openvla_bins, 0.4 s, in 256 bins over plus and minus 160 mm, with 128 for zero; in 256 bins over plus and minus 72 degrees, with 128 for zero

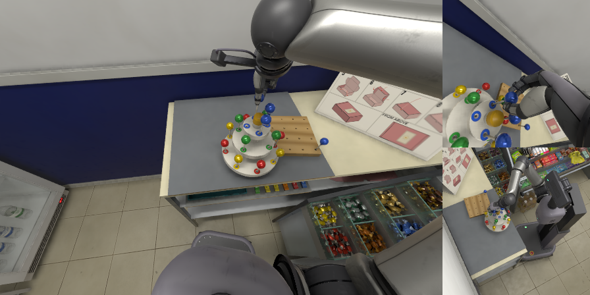R 96 -127 391, 0 58 82, 36 -76 54, 19, tips 12 24 104, 20 55 105, 5 56 105, -9 36 47. Base. Head 9 56. Camera 511, 0 -55 -83

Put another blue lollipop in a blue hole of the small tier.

128 131 132 128 128 128 73 127 116 131 129 135 130 128 134 130 128 128 128 128 128 128 128 128
